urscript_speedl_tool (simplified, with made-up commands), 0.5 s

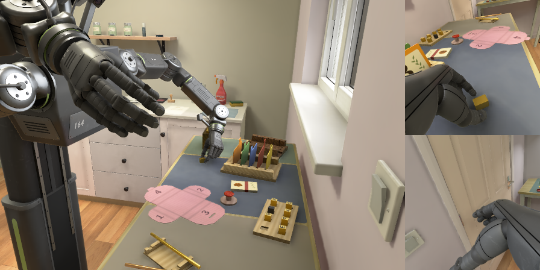R -59 88 362, 81 57 12, 16 -2 -99, 81, tips 13 -10 103, 18 89 104, 3 90 105, -11 90 102, -24 88 86. L 15 497 1120, -46 87 -17, -33 1 94, 17, tips 13 -19 105, 13 -60 106, 6 -37 62, -8 -33 55, -18 -33 50. Base. Camera 513, 0 34 94, 100 -1 0

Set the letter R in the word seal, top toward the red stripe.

right: speedl(in_tool([0.000, 0.000, 0.000, 0.00, 0.00, 0.00]), a=5)
right: rq_move(0)
right: set_thumb([0.000, 0.000, 0.000])
right: set_index([0.000, 0.000, 0.000])
right: set_middle([0.000, 0.000, 0.000])
right: set_ring([0.000, 0.000, 0.000])
right: set_little([0.000, 0.000, 0.000])
left: speedl(in_tool([0.000, 0.001, 0.000, -0.01, 0.06, -0.01]), a=5)
left: rq_move(201)
left: set_thumb([0.000, 0.000, 0.000])
left: set_index([0.000, 0.000, 0.000])
left: set_middle([0.000, 0.000, 0.000])
left: set_ring([0.000, 0.000, 0.000])
left: set_little([0.000, 0.000, 0.000])
set_base([0.000, 0.000, 0.000])
